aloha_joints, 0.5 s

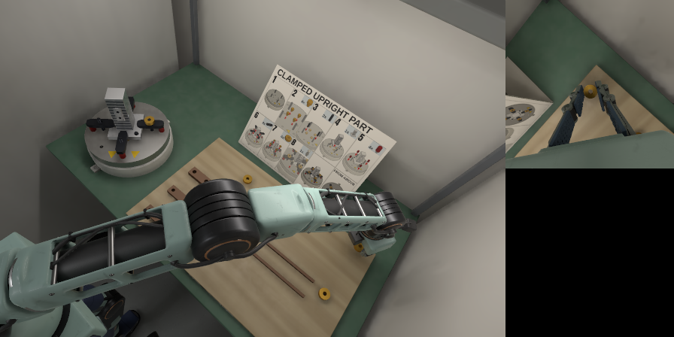R joints 33 69 -4 46 5 46 -4, 666 -433 64, 27 -18 -95, -54 -84 0, 28. Torso joints 441. Base. Camera 203 -291 821, 48 27 -83, 64 -76 12
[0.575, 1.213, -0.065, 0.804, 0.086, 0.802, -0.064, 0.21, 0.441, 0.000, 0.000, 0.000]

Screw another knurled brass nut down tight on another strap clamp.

[0.514, 0.881, 0.015, 1.327, 0.038, 0.675, -0.253, 0.00, 0.441, 0.000, 0.000, 0.000]
